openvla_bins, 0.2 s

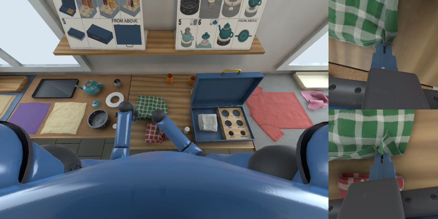R -30 73 875, 1 16 99, 100 -8 1, 2. L -220 62 883, 0 33 94, 0 94 -33, 2. Base. Head 0 63. Camera 847, 0 -45 -89

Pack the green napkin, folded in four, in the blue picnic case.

115 129 128 128 128 128 12 115 129 128 128 128 128 0 128 128 128 128 128
